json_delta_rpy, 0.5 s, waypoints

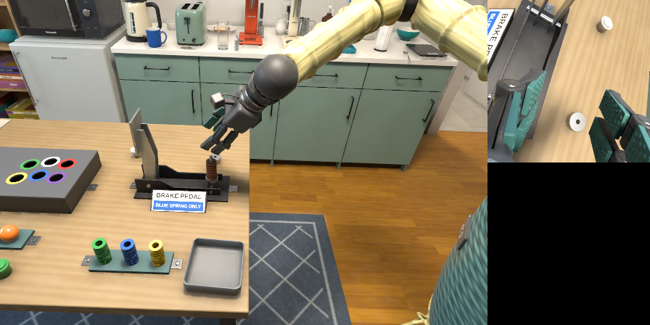R 715 -29 996, 62 14 -78, 57 -76 32, 56. Camera 278 444 1402, 47 -65 -60, -79 -61 3

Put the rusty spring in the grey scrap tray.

{"arm": {"position": {"x": -19.1, "y": 28.8, "z": -29.7}, "rotation": {"roll": 26.1, "pitch": -5.2, "yaw": -21.2}, "grip": 0.46}}
